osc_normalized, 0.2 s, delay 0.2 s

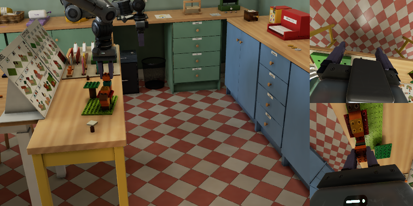R 318 -367 888, -1 0 -100, -99 12 1, 31. L 495 171 894, 0 0 -100, 0 -100 0, 94. Base. Camera 416 -1845 1389, 6 91 -40, 100 -9 -4

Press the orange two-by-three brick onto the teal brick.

[0.005, -0.004, -0.011, 0.000, 0.000, 0.000, 0.54, 0.000, 0.000, 0.000, 0.000, 0.000, 0.000, -1.00, 0.000, 0.000, 0.000]
